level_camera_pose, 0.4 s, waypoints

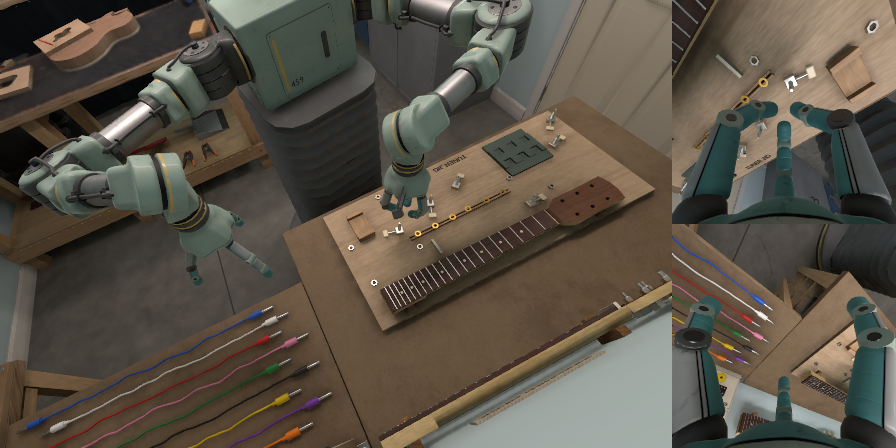R -294 535 276, 0 100 1, 84 -1 54, 142, tips 0 -82 147, 71 41 147, -71 41 147. L 61 633 420, 0 100 1, -98 0 -21, 18, tips 0 17 146, 15 -8 146, -15 -8 146. Base. Camera 739, -14 84 52, 99 16 0
R427634319500600501584499554142t500500500i500500500m500500500 L515658355500600501402500479018t500500500i500500500m500500500 B500500500

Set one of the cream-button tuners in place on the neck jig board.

R420643310500600500584500554142 L512664353500600500401500485018 B500499500
